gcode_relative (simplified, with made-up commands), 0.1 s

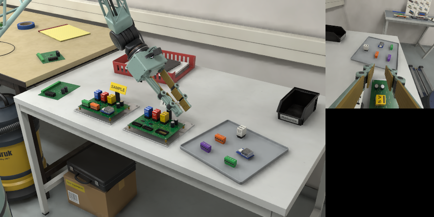R 816 -73 105, -4 -77 -64, -100 5 0, 39. Camera -171 -748 753, 70 53 -48, 60 -80 -3

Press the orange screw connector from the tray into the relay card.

G91 G1 X2.4 Y-22.4 Z-0.8 A0.1 B0.1 C-0.9 S38.5
